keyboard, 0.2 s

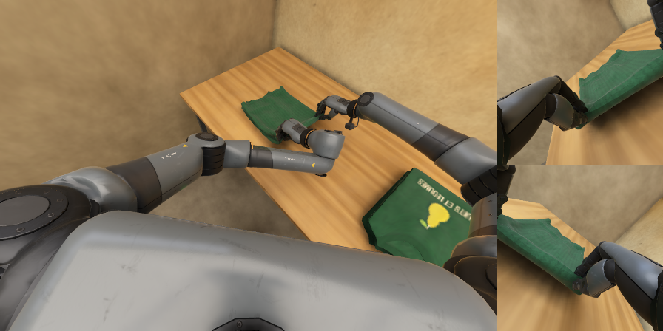R 315 544 541, -21 94 27, -54 -34 77, 2, tips 16 35 124, 24 53 126, 6 55 125, -13 50 122. L 149 542 425, -21 94 27, 55 34 -76, 0, tips 15 -37 124, 24 -51 125, 6 -52 125, -13 -47 121. Base. Head 9 62. Camera 621, 0 88 47, 100 0 0

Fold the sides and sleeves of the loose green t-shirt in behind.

R> r3 x2 L> r3 k1
